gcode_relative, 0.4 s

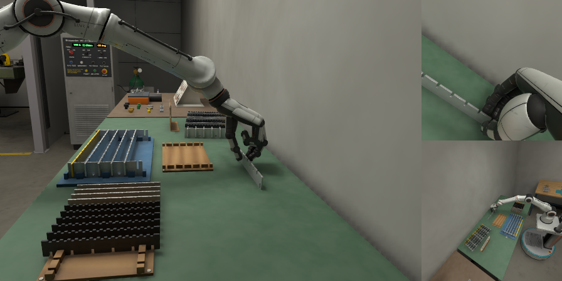R 912 -1 39, 6 -1 -100, 98 -19 6, 13, tips 21 49 177, 34 83 178, 9 83 177, -14 57 94, -30 56 84. Base. Camera 482 -863 344, 33 91 -26, 94 -34 2

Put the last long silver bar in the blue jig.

G91 G1 X-0.1 Y0.3 Z-2.7 A0.0 B0.0 C0.0 S0.0
M100 (thumb) -0.2 7.8 0.0
M100 (index) 0.1 -6.9 0.1
M100 (middle) 0.0 -5.9 0.1
